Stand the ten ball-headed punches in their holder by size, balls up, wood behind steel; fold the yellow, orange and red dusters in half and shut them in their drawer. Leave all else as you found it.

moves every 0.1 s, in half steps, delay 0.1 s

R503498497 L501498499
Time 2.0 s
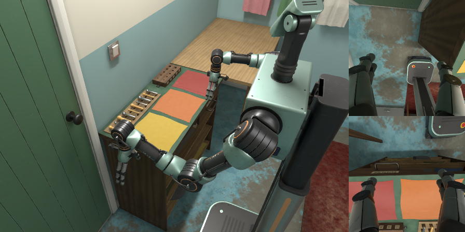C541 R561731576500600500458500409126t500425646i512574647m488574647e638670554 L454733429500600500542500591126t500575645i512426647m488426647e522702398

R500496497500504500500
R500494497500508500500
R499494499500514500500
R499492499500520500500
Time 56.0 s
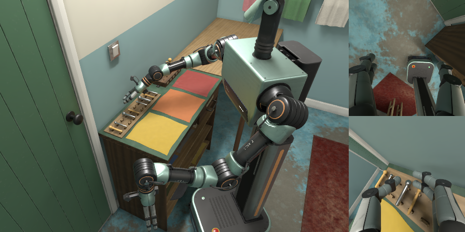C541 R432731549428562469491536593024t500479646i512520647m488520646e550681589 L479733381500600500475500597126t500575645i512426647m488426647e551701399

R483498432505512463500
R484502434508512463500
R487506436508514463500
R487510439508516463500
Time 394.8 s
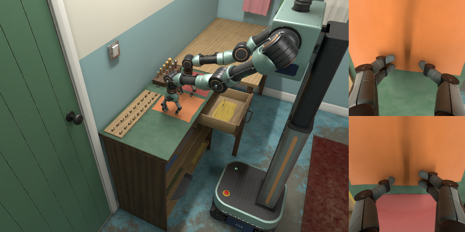C541 R522752599498600500411498545049t500466645i512532647m488532647e596667580 L498752553498600501590502456050t500534645i512467647m488467647e558665506

Rt500516496i500489497m500488497 Lt500484497i500511498m500512498
Ri500491498m500489498 L503502497t500486497i500510498m500512498
Rt500513498i500493499m500491499 Lt500490497i500509498m500511498
Rt500509498i500494499m500492499 Lt500493499i500508499m500510499
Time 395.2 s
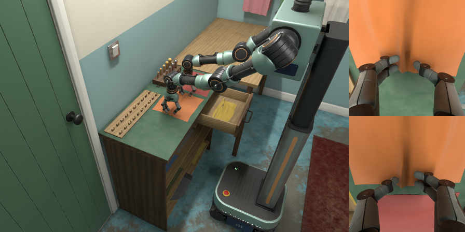C541 R522753599498600499410499545028t500477643i512522644m488523644e596667580 L498753553498600501590502456027t500520643i512478645m488476645e557665506

Rt500507499i500494499m500492499
Rt500505499i500494499m500493499 Lt500496500i500505500m500506500
Rt500504500i500495500m500493499 L506500497500500500500
R506500497501500501500t500503500i500496500 Lm500504500
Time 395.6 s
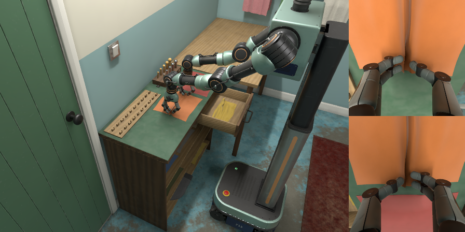C541 R522753599497600500411498545012t500486641i512515643m488516644e596667579 L498753553498600501590502456012t500514642i512485644m488483645e558665506

Rt500503500i500496500m500494500 L506500497t500500501i500501501
Rt500503500 L506500497500500500500t500499501i500501501m500504500
R504500499499500501500t500504499i500496499m500494499 Lt500494499i500505499m500508498
Rt500504500m500494499 L506500497500500500500t500493498i500506498m500509498
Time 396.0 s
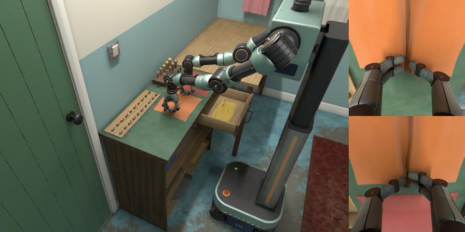C541 R522753599497600500410497544004t500490641i512510643m488512644e597668579 L498753553498600501590503456010t500513643i512487645m488484645e558666506

Rt500504499i500496499m500493498 Lt500493498i500507498m500508498
R504500499500500500500t500504499i500496500 L506500497501500501500t500495498i500507498m500506498
R504500499501500501500t500505499m500494499 L503498497t500495499i500506499m500506499
Ri500496499m500494499 Li500506499
